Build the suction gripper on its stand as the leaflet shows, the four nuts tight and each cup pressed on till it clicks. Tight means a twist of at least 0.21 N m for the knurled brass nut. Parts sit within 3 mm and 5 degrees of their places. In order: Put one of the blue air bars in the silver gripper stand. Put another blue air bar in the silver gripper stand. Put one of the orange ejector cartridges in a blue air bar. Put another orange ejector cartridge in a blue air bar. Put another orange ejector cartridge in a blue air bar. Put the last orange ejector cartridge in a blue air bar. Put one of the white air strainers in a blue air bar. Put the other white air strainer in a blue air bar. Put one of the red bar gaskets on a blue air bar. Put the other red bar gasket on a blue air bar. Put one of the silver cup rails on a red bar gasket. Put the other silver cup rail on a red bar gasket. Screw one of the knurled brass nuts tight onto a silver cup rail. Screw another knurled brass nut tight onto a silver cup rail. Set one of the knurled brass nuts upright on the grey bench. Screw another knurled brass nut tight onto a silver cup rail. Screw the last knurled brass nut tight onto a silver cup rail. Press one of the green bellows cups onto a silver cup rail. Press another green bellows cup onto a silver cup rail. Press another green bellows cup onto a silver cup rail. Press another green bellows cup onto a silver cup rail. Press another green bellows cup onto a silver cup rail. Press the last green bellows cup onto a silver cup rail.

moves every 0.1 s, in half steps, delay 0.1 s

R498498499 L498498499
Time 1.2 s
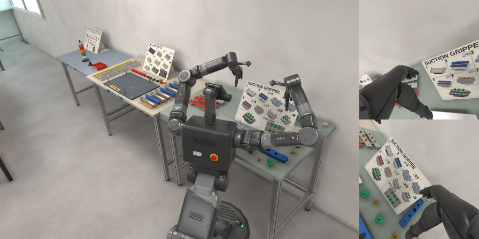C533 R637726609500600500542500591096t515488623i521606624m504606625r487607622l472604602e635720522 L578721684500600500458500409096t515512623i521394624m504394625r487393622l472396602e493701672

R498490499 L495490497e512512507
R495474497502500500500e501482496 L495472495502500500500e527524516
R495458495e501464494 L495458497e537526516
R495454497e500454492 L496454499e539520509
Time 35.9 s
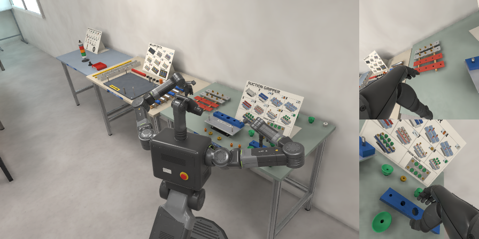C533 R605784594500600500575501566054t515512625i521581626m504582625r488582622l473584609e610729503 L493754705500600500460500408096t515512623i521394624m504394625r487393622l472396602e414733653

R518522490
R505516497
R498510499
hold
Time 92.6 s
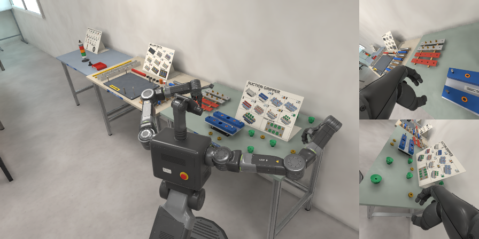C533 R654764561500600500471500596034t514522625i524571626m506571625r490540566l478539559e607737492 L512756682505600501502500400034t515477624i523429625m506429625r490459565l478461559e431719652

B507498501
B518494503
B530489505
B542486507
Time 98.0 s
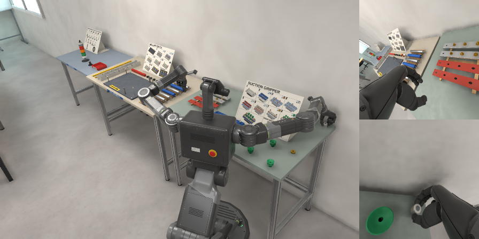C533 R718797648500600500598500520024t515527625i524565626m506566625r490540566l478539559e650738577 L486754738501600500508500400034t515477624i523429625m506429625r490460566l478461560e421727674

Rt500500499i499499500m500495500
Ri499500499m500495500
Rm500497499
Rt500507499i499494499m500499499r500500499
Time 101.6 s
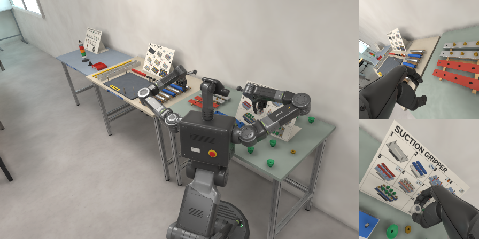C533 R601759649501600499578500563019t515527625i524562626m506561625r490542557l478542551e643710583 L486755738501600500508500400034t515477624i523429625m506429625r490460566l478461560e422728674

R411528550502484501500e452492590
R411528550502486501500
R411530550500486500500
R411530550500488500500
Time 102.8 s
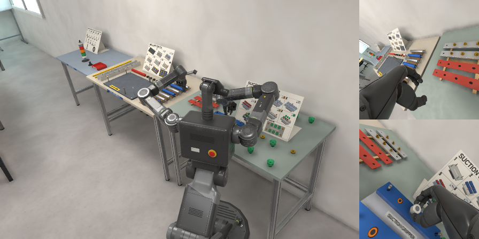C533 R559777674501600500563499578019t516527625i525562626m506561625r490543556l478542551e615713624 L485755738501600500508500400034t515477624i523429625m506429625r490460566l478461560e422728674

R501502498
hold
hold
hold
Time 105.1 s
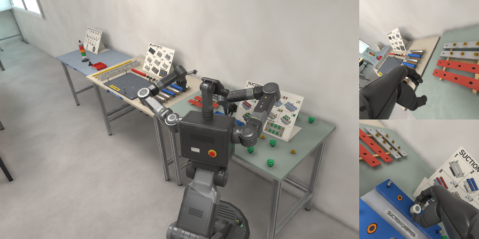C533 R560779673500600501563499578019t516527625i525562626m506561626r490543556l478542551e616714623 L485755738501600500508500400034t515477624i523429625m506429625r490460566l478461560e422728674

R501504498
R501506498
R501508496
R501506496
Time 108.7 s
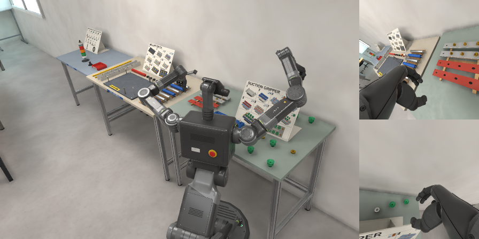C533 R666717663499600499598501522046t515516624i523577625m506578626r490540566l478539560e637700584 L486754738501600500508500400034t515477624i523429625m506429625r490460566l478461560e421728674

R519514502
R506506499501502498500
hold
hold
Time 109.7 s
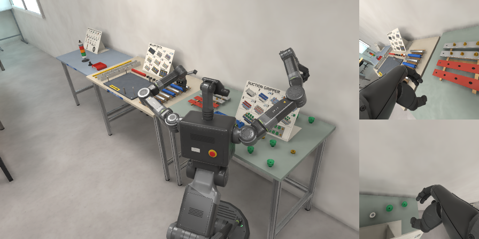C533 R670719664500600500598500520046t515516624i523577625m506578626r490540566l478539560e638702586 L486754738501600500508500400034t515477624i523429625m506429625r490460566l478461560e421728674

R498498499
hold
hold
R513492485 L503484479500502502500
R528492471 L508474455500508502500
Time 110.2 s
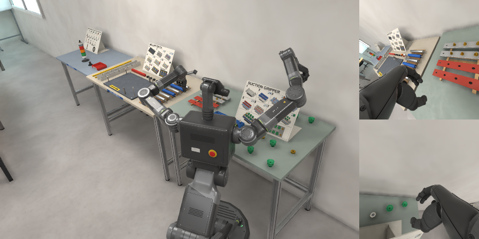C533 R669719664500600500598500520046t515516624i523577625m506578626r490540566l478539560e638702586 L486754738500600500508500400034t515477624i523429625m506429625r490460566l478461560e421728674

R550510451 L516480422502524500500
R564538440e530526444 L522496396500542500500
R574556431 L525508381500558500500
R577560428 L526514377500568500500
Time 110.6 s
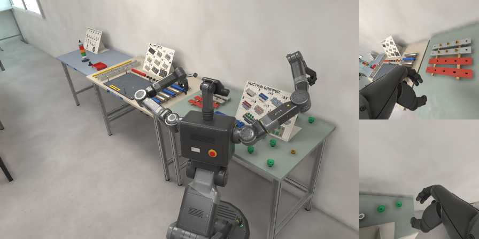C533 R680724654500600500598500520046t515516624i523577625m506578626r490540566l478539560e641705579 L489752721500600501487501401034t515477624i523429625m506429625r490460566l478461560e417728670

R577564428 L525518379498568500500
R576564430 L524516385498560500500
R572560433 L520516403498548500500
R567556437e511534450 L516512420498534500500
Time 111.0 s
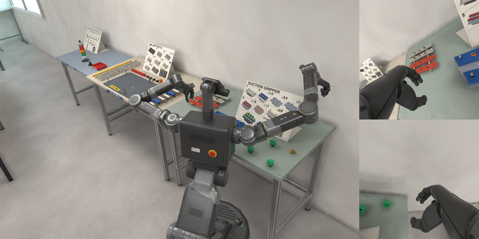C533 R697737640500600500598500520046t515516624i523577625m506578626r490540566l478539560e648715566 L494756697500600501445501416034t515478624i523429625m506429625r490460566l478461560e408732662

R557548447 L507506453498518499500e490498486
R546536458 L502502483
R525518476 L498498499500502498500
L498502500
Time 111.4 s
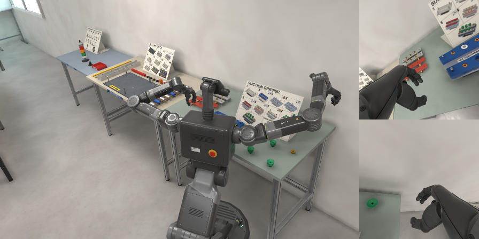C533 R708747629500600500598500520046t515516624i523577625m506578626r490540566l478539560e649720557 L496757689500600501436500423034t515477624i523429625m506429625r490460566l479461560e405732660

hold
hold
L498498500
hold
hold
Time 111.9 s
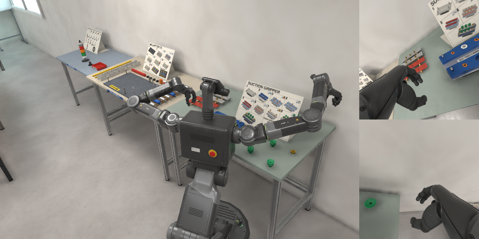C533 R708747629500600500598500520046t515516624i523577625m506578626r490540566l478539560e649721556 L496757689500600500436500423034t515478624i523429625m506429625r490460566l479461560e405733659

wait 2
B500501498
R498498500 B500502494
B499504486
R496496501 B498506478
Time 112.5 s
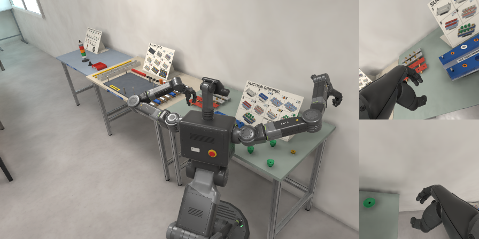C533 R709747627500600500598500519046t515516624i523577625m506578626r490540566l478539560e649721556 L497757689500600501435500424034t515478624i523429625m506429625r490460566l479461560e406733660

B498509471
B498511464
B497513457
B496515451
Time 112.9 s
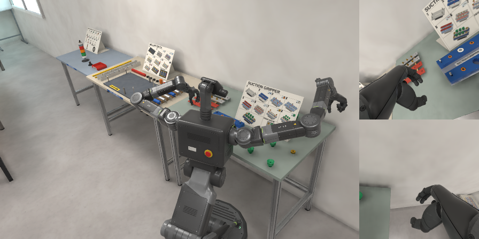C533 R708747610500600500600500510046t515516624i523577625m506578626r490540566l478539560e644721546 L504757691500600501428501430034t515477624i523429625m506429625r490460566l479461560e409733670

B496517444
B496519439
B496520434
B496522428
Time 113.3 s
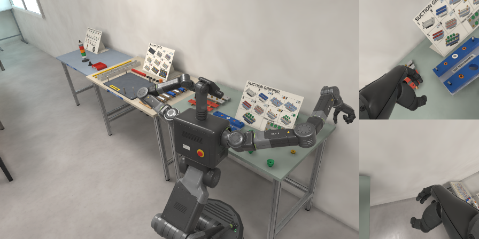C533 R704747580500600500600500493046t515516624i523577625m506578626r490540566l478539560e631721528 L516757693500600500418500443034t515478624i523429625m506429625r490460566l479461560e418733687

B496523424
B496524421
B495525419
B495526415
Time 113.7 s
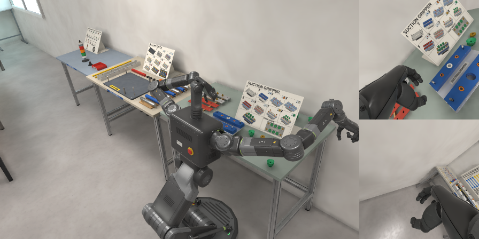C533 R691747540500600500596500471046t515516624i523577625m506578626r490540566l478539560e608721507 L532757693500600500407500463034t515477624i523429625m506429625r490460566l479461560e436733708

B495527414
B496527413
B495527412
B495526412
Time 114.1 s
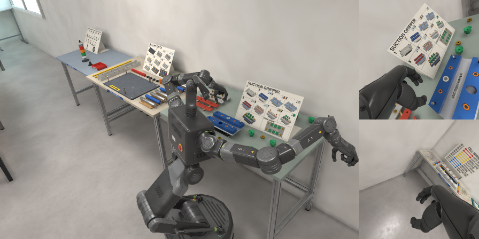C533 R666747501500600500585500448046t515516624i523577625m506578626r490540566l478539560e578721489 L550757689501600500401501487034t515478624i523429625m506429625r490460566l479461560e460733727

B495526414
B496526415
B496525418
B496524421
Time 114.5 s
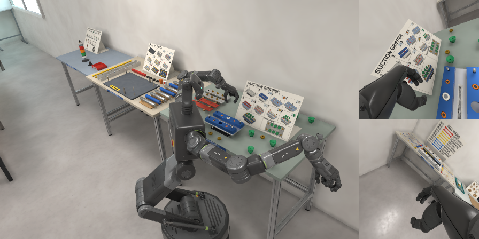C533 R632747469500600500570500428046t515516624i523577625m506578626r490540566l478539560e543721480 L567757680501600500401501512034t515477624i523429625m506429625r490460566l479461560e489732739

B495523424
B495522429
B496521433
B497519438
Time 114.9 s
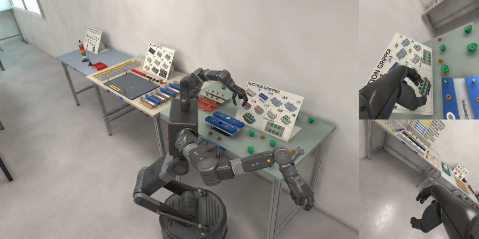C533 R597747450500600500553500415046t515516624i523577625m506578626r490540566l478539560e512721479 L579757669500600500406500533034t515477624i523429625m506429625r490460566l479461560e516733744

B497517444
B497515450
B497513457
B497511464
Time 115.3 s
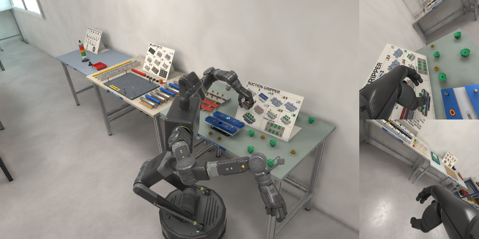C533 R570747440500600500539500408046t515516624i523577625m506578626r490540566l478539560e489721483 L586757660500600500412500548034t515477624i523429625m506429625r490460566l479461560e538733743

B498509471
B498506479
B499504486
hold
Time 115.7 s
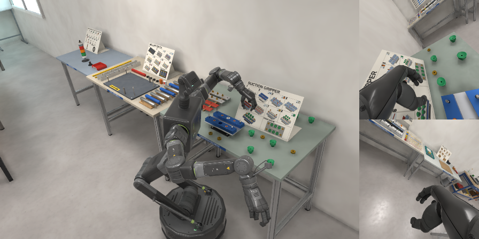C533 R556747437500600500531500405046t515516624i523577625m506578626r490540566l478539560e477721486 L589757655500600500416500555034t515477624i523429625m506429625r490460566l479461560e548732741

hold
hold
hold
hold
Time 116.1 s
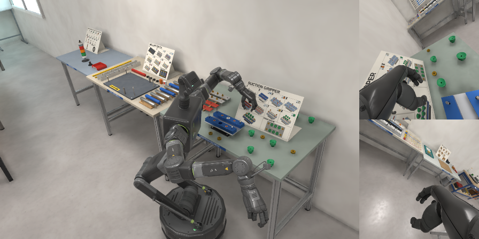C533 R554747437500600500531500405046t515516624i523577625m506578626r490540566l478539560e475721487 L589757654501600500417501555034t515478624i523429625m506429625r490460566l479461560e550733741

hold
Lt500502501i500497501m500502499
Lt500511502i499486502m499514489
Lt500524501i496475501m499525472
Lt500530498i493472498m499522461
Lt500524497i494479496m501513465
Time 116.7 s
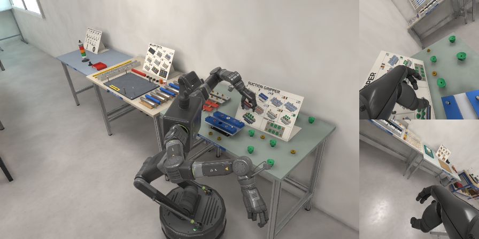C533 R554747437500600500531500405046t515516624i523577625m506578626r490540566l478539560e475721487 L589757654501600500417501555049t515493626i521410628m505449606r490460566l479461560e550733741

Lt500514497i495490497m501504479
hold
Li499498499m500500494
L500498502t500499501i500502501
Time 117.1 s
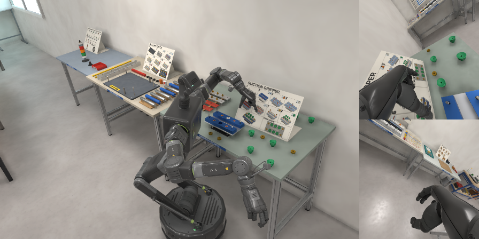C533 R554747437500600500531500405046t515516624i523577625m506578626r490540566l478539560e475721487 L589757654501600500417501555071t515512623i515395624m506457578r490460566l479461560e550733741

L508478508t500493501i500507501
L519452520496498501500t500489501i500512501
L542430539491494506500t500487501i500513500
L563420559486488510500t500489501i500512500
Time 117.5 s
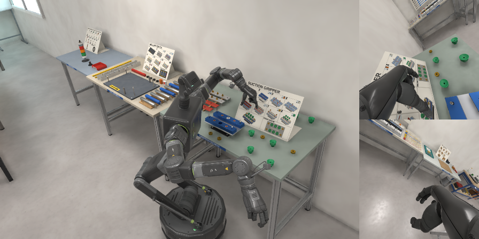C533 R554747437500600500531500405046t515516624i523577625m506578626r490540566l478539560e475721487 L592751656500600498416501554059t515505624i515406625m506456574r490460566l479461560e550732741

L579418572482484510500t500494499i500512500
L587420578478482511500t500497498i500513500
L592428583474480512500t500492499i500512500
L593436587472478513500t500489500i500505500
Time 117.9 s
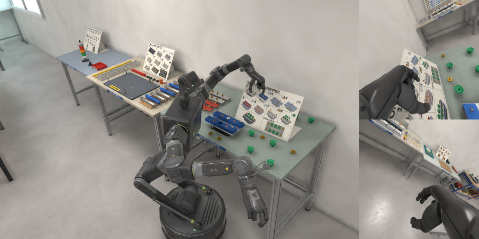C533 R554747437500600500531500405046t515516624i523577625m506578626r490540566l478539560e475721487 L609734670492598484410500544042t515495624i515421625m506456574r490460566l479461560e550731741

L598446590470476511500t500488500i500503500e517484486
L600458591470476511500t501500500e521484483
L604492584469476509500t500498500i500507499m500500499r500500499l500500499e521492483
L603534568471476507500t500499500i500501500m501500500r500500501l501500500
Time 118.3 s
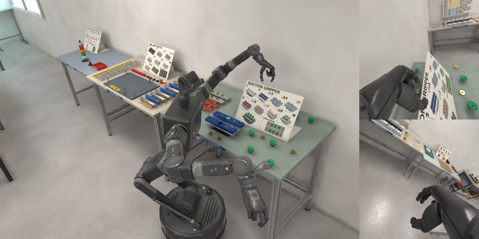C533 R555747437500600500531500405046t515516624i523577625m506578626r490540566l478539560e475721487 L629724688488591461404500529030t515486624i515425625m506457574r490460566l478461559e554728738

L588580543473476507500t500495500r500500501
L568612519472478505500t500495500m500500501r500500501l500500501
L549630499474480502500t500497500i500503500m499500500r500500499
L538634489476482502500t500499500i499500500r500500499
